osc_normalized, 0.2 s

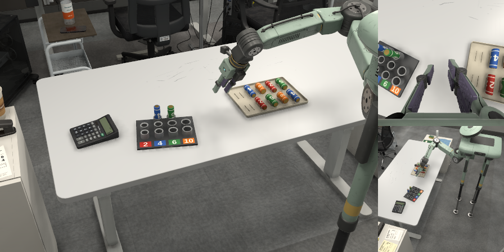R 695 287 123, 43 18 -88, 22 -97 -8, 33. Base. Camera -512 848 956, 75 -27 -61, -35 -94 -1

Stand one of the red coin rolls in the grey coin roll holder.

[0.016, -0.188, -0.019, -0.050, 0.226, -0.060, 0.46, 0.000, 0.000, 0.000]
